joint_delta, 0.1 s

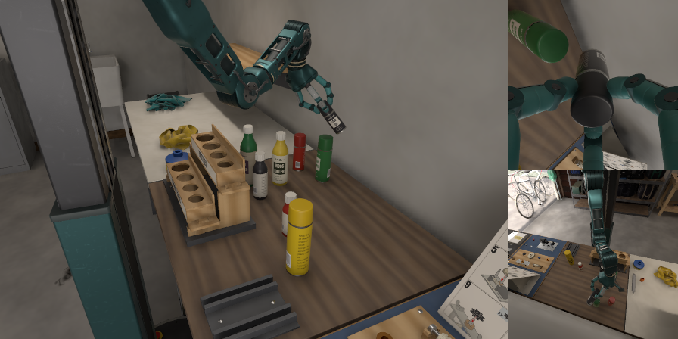R joints -31 32 91 7 -110 76, 561 216 275, 57 -27 -77, 50 -63 59, 31, tips 0 -25 151, 20 11 152, -21 12 152. Torso joints 841. Base. Camera 61 -741 619, 24 85 -47, 96 -28 -1

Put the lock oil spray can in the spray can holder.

R498498506498497500485t500518492i473485483m527484484 B497500500
